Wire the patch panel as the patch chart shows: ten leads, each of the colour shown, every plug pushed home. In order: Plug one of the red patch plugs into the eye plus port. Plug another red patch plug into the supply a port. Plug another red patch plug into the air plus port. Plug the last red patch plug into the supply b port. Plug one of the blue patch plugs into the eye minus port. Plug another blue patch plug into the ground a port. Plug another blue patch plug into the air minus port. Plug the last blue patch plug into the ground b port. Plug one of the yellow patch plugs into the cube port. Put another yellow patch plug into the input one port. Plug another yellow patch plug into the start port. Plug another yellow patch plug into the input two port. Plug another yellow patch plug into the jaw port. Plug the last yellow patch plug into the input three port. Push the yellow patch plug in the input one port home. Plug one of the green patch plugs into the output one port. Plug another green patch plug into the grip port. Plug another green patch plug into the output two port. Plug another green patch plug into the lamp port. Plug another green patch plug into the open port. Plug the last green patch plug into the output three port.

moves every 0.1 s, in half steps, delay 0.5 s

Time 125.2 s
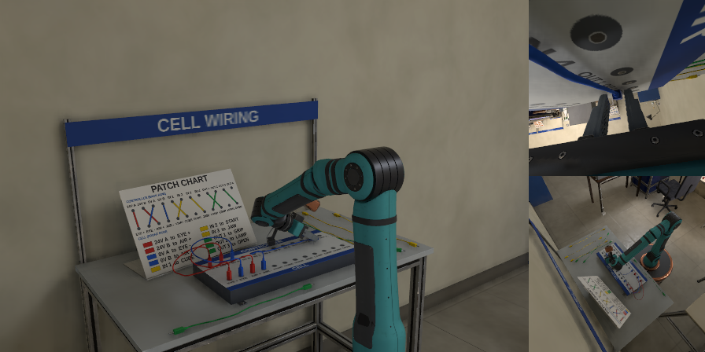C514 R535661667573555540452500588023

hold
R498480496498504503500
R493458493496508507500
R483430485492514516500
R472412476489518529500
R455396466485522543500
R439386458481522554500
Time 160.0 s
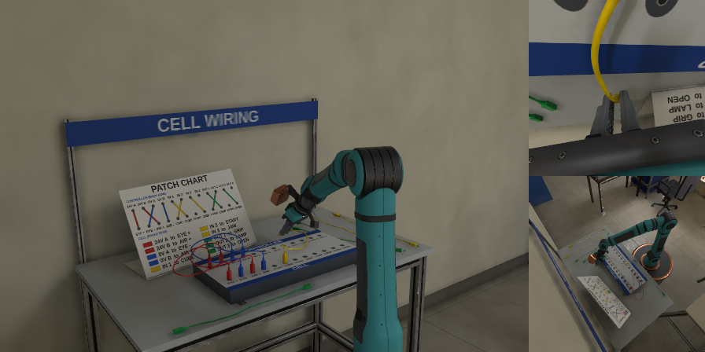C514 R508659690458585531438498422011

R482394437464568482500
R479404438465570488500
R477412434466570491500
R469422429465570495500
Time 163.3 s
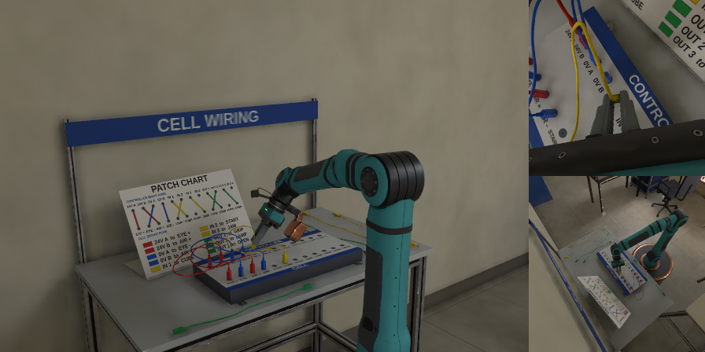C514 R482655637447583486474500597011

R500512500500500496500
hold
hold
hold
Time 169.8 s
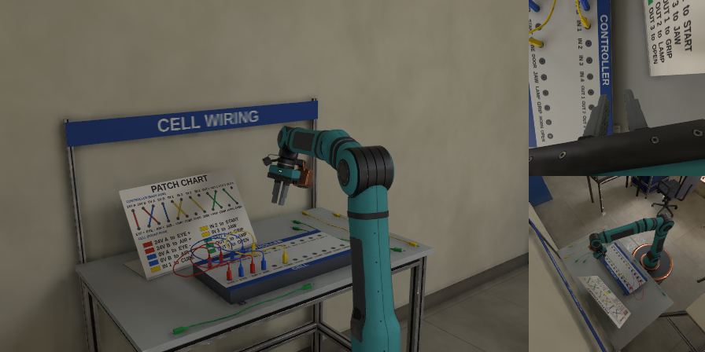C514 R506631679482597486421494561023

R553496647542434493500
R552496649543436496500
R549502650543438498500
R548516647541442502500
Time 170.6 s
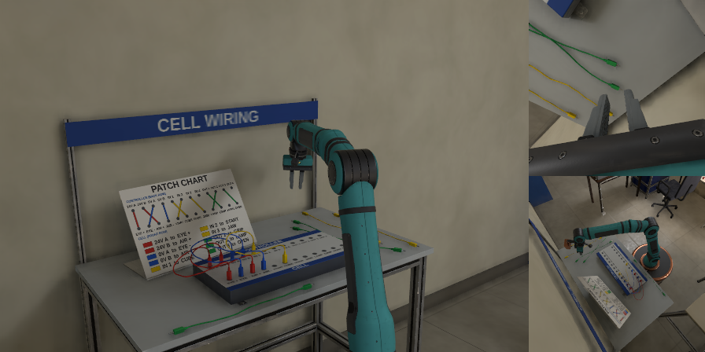C514 R525630732491597525402496482023

R531596602529466511500
R528586585524476510500
R522570567520484510500
R516544543
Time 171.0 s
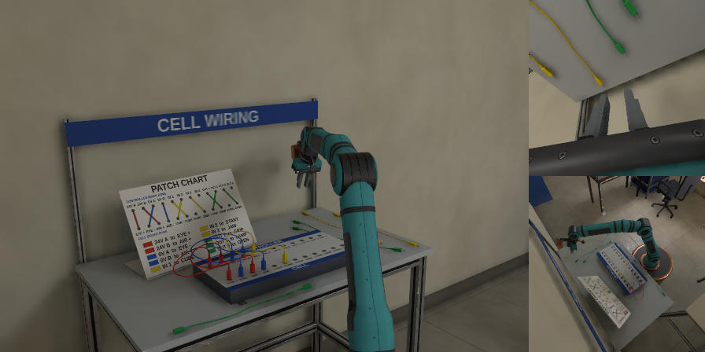C514 R531639751481591537410498457023

hold
hold
hold
hold
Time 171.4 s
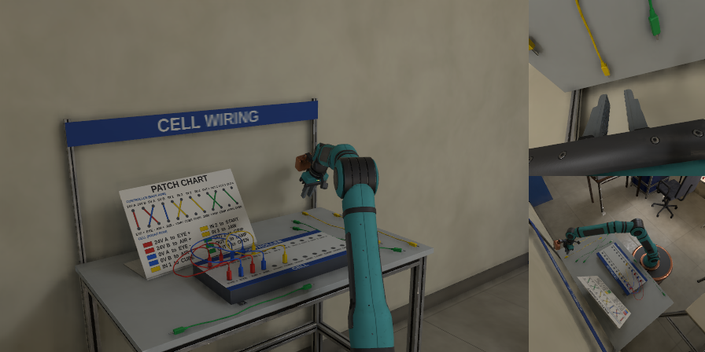C514 R536655768468583545418500442023

R496516500512498507500
R494536501523494516500
R492554505533498523500
R495562509535504524500
R498562508526506518500
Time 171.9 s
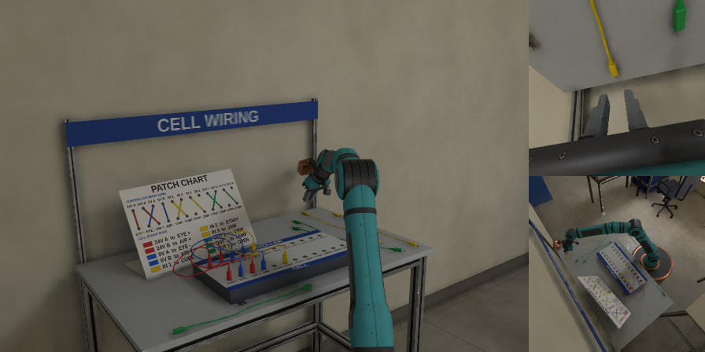C514 R537656770467582546419500442023

R499554506
R498536503
hold
hold
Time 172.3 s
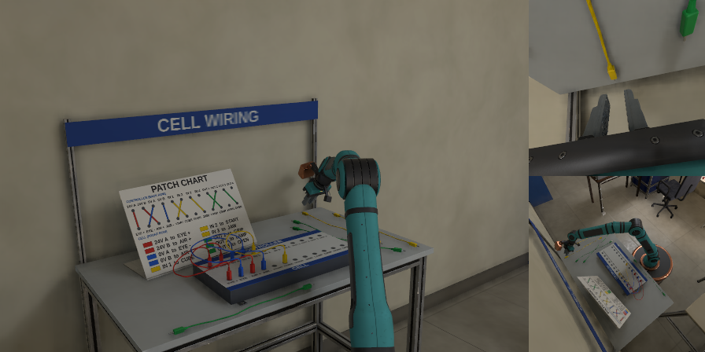C514 R535664771458570558419500441023

hold
hold
R499496497500500500477
hold
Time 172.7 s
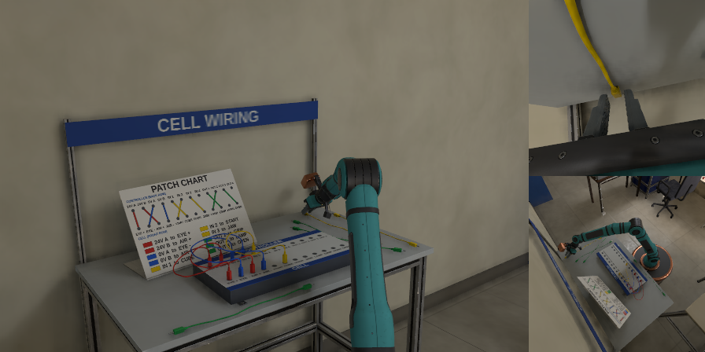C514 R535672772456564562418500442023

hold
hold
hold
hold
R504476493499500497500
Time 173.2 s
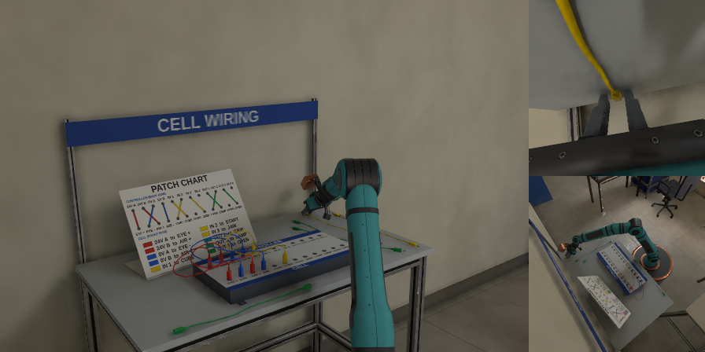C514 R535672772456564562418500442012

R508454486496498495500
R515420476491496492500
R521398466486498492500
R532378452481504488500
R544372440475514487500
R554368428471524487500
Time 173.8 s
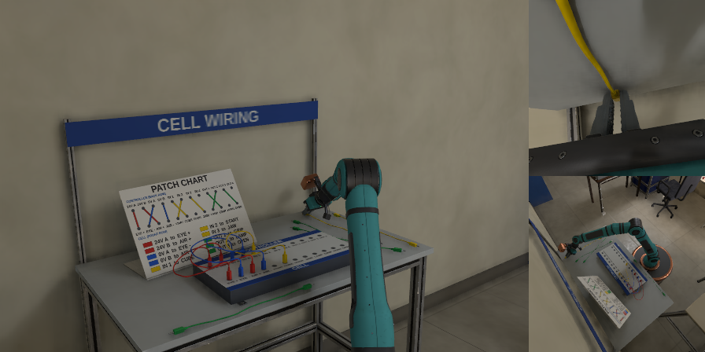C514 R535671772456565562418500442011

R562370423469534486500
R565372418466542486500
R567374414465550488500
R569376411466560491500
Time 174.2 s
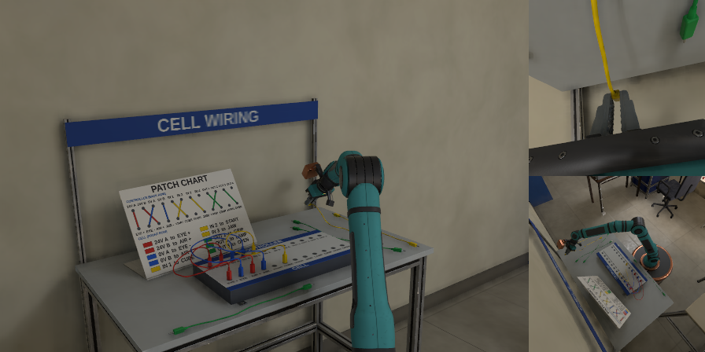C514 R540652765461573555418499443011

R569378411468568495500
R564382410472574497500
R561388413474576500500
R557394415476578504500
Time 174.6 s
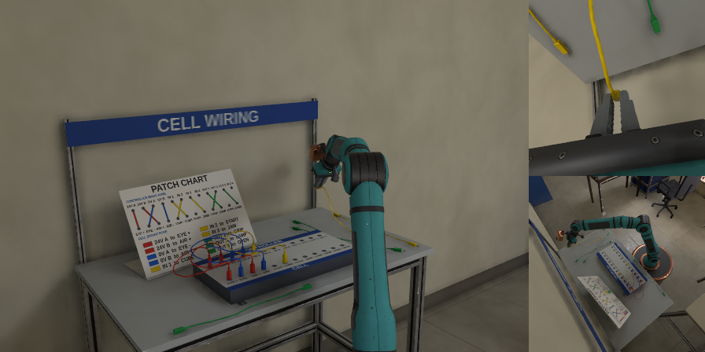C514 R551631752478585547407496463011

R553400418480580509500
R549406420484580511500
R545410422486580515500
R542412425488578516500
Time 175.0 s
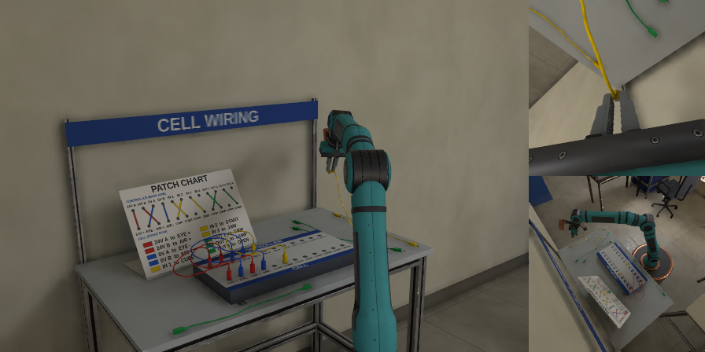C514 R562611737497593537400495503011

R541414426491578518500
R536414426495578520500
R534414425496580521500
R526416420498580522500
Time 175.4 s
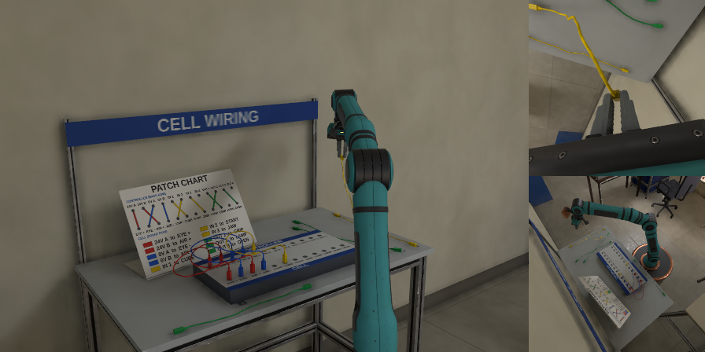C514 R570597726505596528410492543011

R517420414500578523500
R500426404499576525500
R484434396498576527500
R463448393496576530500
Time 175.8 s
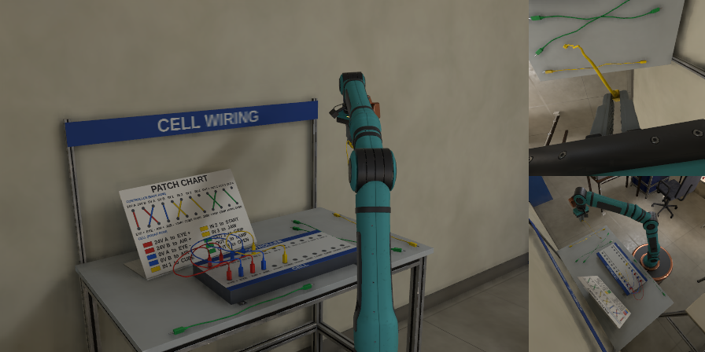C514 R577581712505598521445485582011

R446460389495574532500
R433470388493574534500
R426476387494572536500
R423480385496572537500
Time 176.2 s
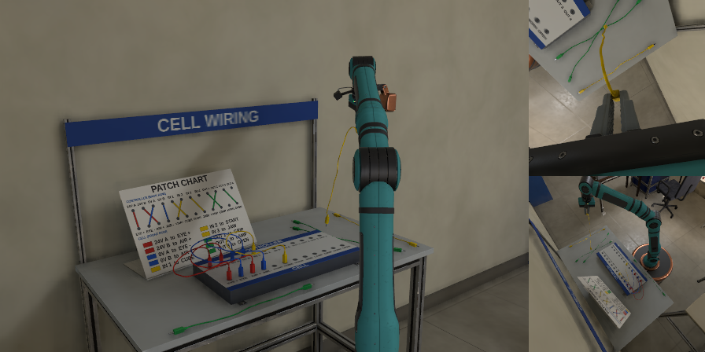C514 R579570699501598519484481597011

R423482385499568537500
R431484392499556532500
R442488408500542526500
R464492440498526518500
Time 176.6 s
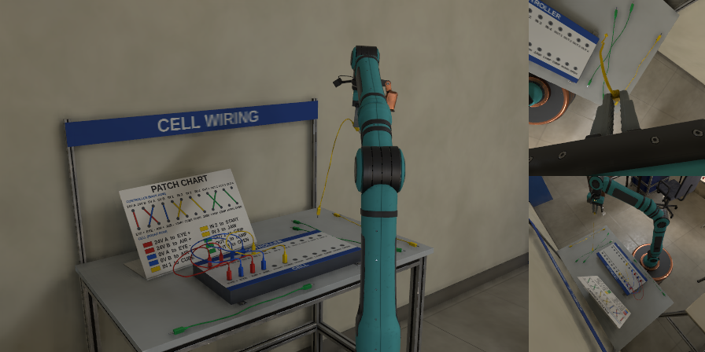C514 R571563681491598518530485594011

R481496470499512509500
hold
hold
hold
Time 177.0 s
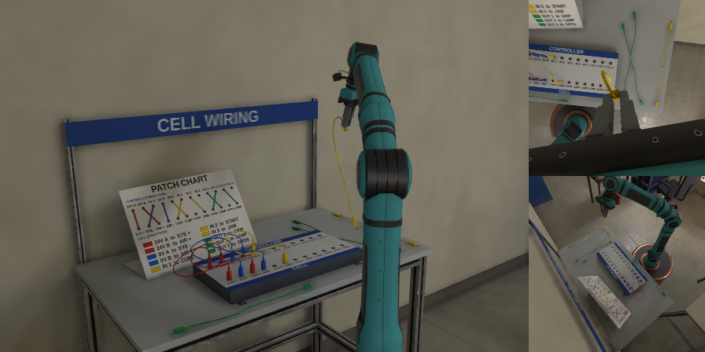C514 R558561661479595524567497574011

R500496496
hold
hold
R500496496
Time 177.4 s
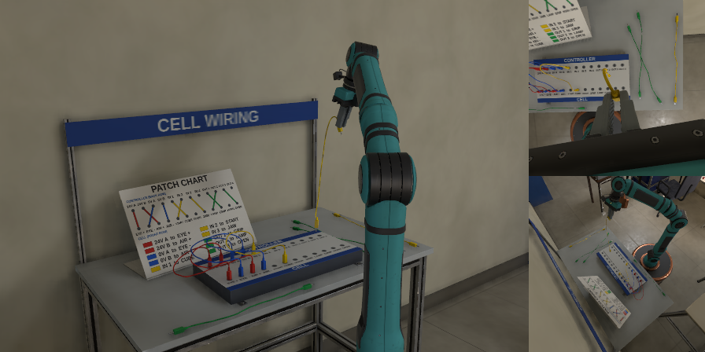C514 R555560658476594524571500571011

hold
hold
hold
hold
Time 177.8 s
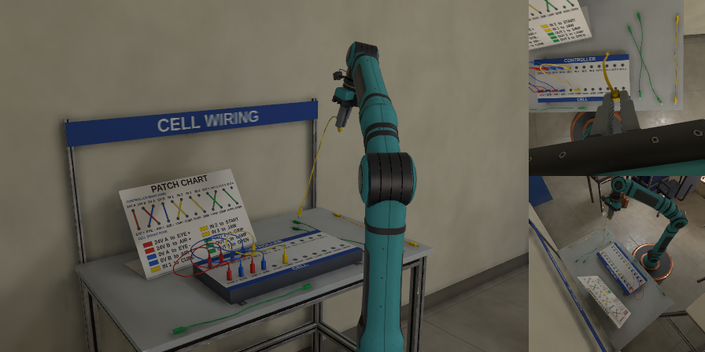C514 R555560658476594524571500571011

hold
hold
hold
hold
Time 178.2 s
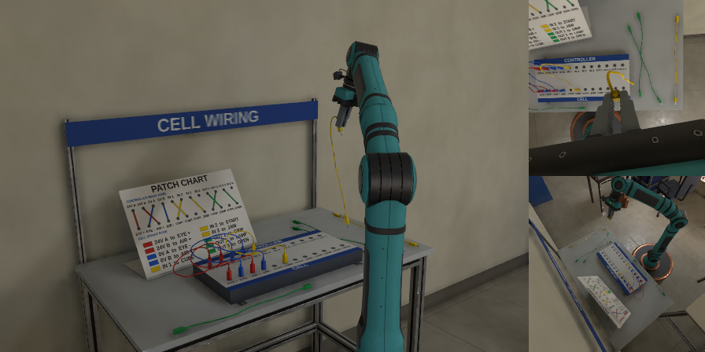C514 R555560657476594524571500571011

hold
hold
hold
hold
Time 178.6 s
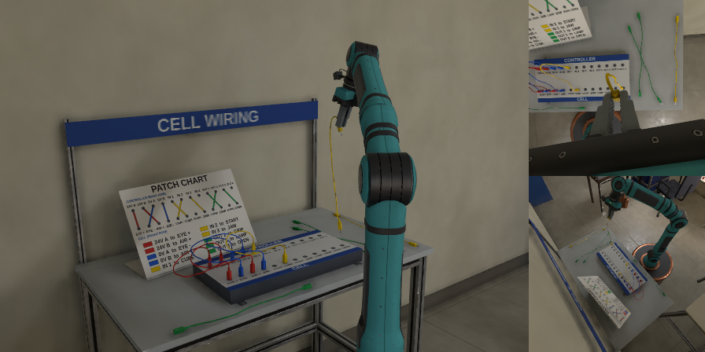C514 R555560657476594524571500571011

hold
hold
hold
hold
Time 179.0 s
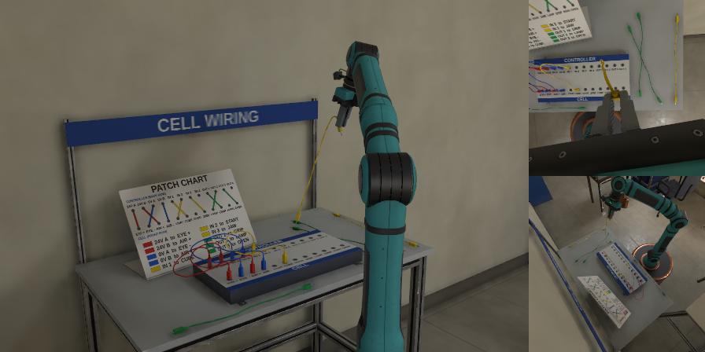C514 R555560657476594524571500571011

hold
hold
R494528491500502500500
R488562485
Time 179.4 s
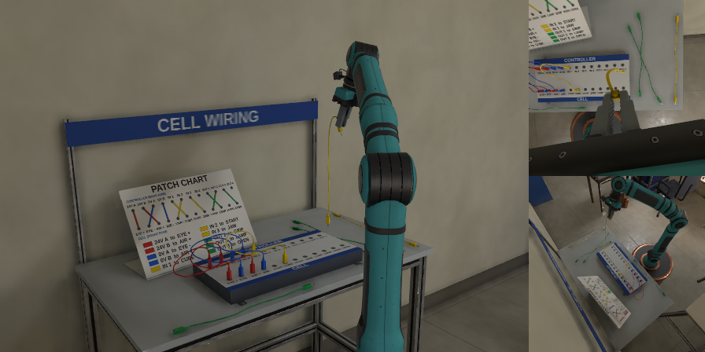C514 R555560657476594524571500571011

R471598475498504499500
R456614464
R434616450502502501500
R420610439505500503500
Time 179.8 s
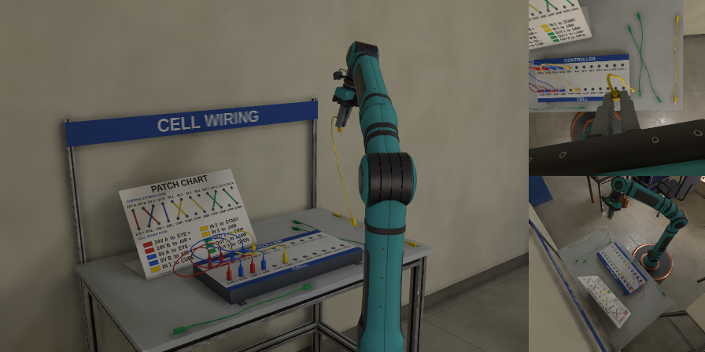C514 R555561657476594524571500570011

R409602430507498507500
R406598428509496508500
R405600430510496511500
R406602431510494511500
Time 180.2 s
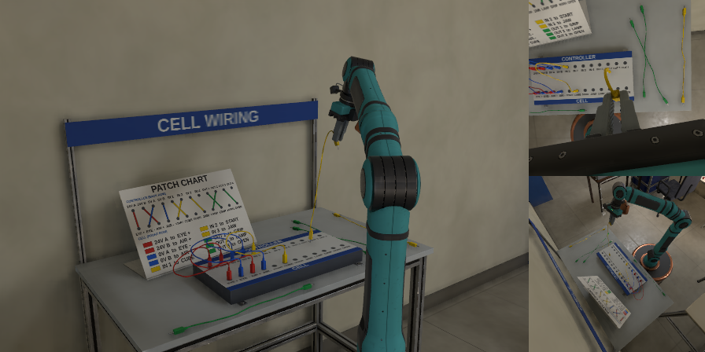C514 R550577654477594524572500569011

R408604432512494512500
R410604433512494512500
R409604435512494515500
R410604433510492513500
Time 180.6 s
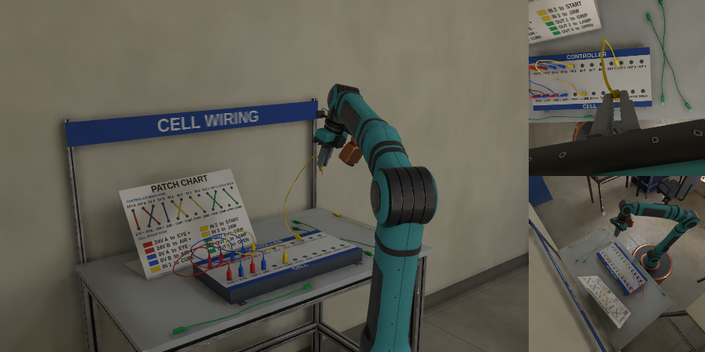C514 R533597641473592529571499570011

R417600421509492515500
R432594409509492515500
R463580388511494516500
R492570380510498513500
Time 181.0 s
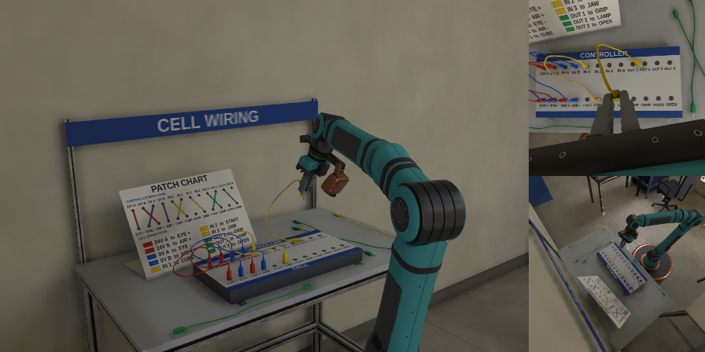C514 R518615630466588534569499572011

R507584401508502510500
R504606439506504506500
R488606493504506505500
R474586531503508502500
